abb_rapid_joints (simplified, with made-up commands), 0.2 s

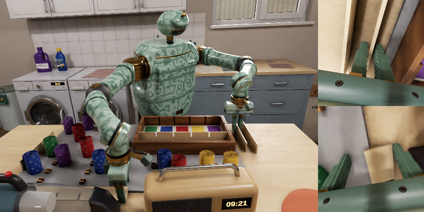R joints 90 63 -80 53 -129 114 -99, 515 -596 19, -10 7 -99, 76 -64 -12, 70. L joints 96 7 -89 75 119 -106 58, 543 -29 34, 1 0 -100, -69 -73 0, 12. Torso joints 277. Base. Camera 1014 -837 504, -73 58 -37, 63 77 -4
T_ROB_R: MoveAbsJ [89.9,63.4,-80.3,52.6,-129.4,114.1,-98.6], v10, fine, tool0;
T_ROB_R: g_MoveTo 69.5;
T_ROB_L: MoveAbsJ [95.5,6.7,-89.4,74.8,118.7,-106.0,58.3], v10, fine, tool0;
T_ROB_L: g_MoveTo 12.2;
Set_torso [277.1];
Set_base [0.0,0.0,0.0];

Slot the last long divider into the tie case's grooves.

T_ROB_R: MoveAbsJ [90.1,63.1,-80.6,52.4,-129.6,114.3,-98.9], v20, fine, tool0;
T_ROB_R: g_MoveTo 33.5;
T_ROB_L: MoveAbsJ [95.5,6.5,-89.3,74.5,118.8,-106.0,58.1], v10, fine, tool0;
T_ROB_L: g_MoveTo 12.3;
Set_base [0.0,0.1,0.0];
